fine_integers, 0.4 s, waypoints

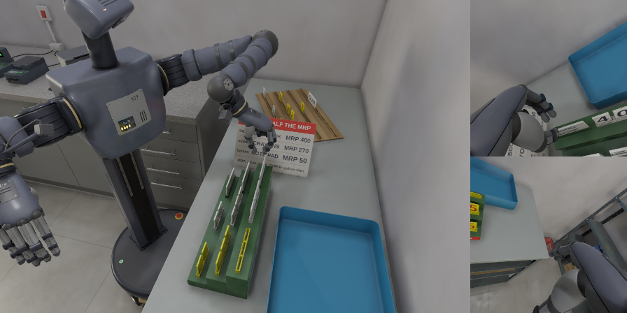R 369 -360 1154, 0 0 -100, 98 -17 0, 96, tips 15 -12 123, 21 106 124, 4 106 125, -13 107 122, -28 104 102. L 486 199 1091, 6 1 -100, -77 -63 -5, 16, tips 15 -31 124, 24 -62 125, 6 -62 125, -10 -40 66, -21 -39 59. Base. Camera 884 -344 1641, -51 55 -66, 74 67 -1
36942,-36007,115442,24071,20179,22,9600,1497,-1204,12306,2111,10565,12424,396,10633,12532,-1253,10668,12163,-2814,10436,10223,48603,19946,109081,-28098,13298,-845,1595,1454,-3099,12441,2362,-6188,12504,636,-6200,12514,-1004,-4033,6594,-2095,-3889,5947,0,0,0

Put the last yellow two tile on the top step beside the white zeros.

36939,-35955,115467,24060,20167,9,9600,1492,-1200,12307,2113,10562,12425,393,10631,12533,-1256,10666,12164,-2816,10434,10224,43250,34576,108497,-28534,12483,-552,1597,1451,-3108,12440,2341,-6242,12483,630,-6247,12510,-1012,-4024,6536,-2144,-3906,5911,4,-6,-3
